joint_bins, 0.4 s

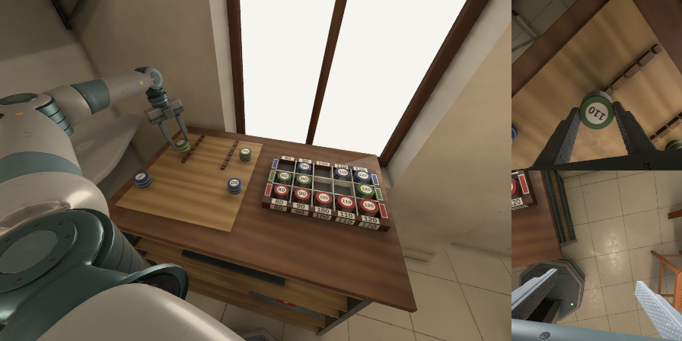R joints -25 130 34 119 -57 75 -134, 473 -338 284, 0 0 -100, 0 -100 0, 128. L joints 88 82 -91 72 -79 85 -114, 507 706 85, 7 -17 -98, 97 -22 10, 55. Torso joints 649. Base. Head 35 43. Camera 122 49 579, 59 41 -69, 57 -82 0

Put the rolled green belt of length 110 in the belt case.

128 128 128 128 128 128 128 255 149 124 108 142 108 135 147 94 128 128 128 128 128 128
